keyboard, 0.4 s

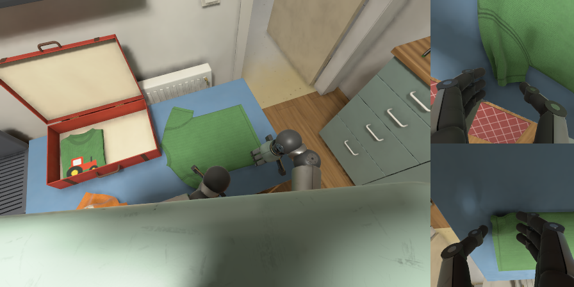R 207 758 311, -8 98 20, -93 -1 -36, 50, tips 0 -35 145, 23 33 147, 0 33 146, -23 33 147. L -19 759 167, -10 99 9, 71 1 70, 60, tips 0 40 144, 23 -38 147, 0 -38 147, -23 -38 146. Base. Head -5 64. Camera 800, 0 90 44, 100 0 0

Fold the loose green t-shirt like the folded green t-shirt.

R> a3 r7 s5 i11 j4 x1 L> d4 r9 s4 i5 e4 j5 x1
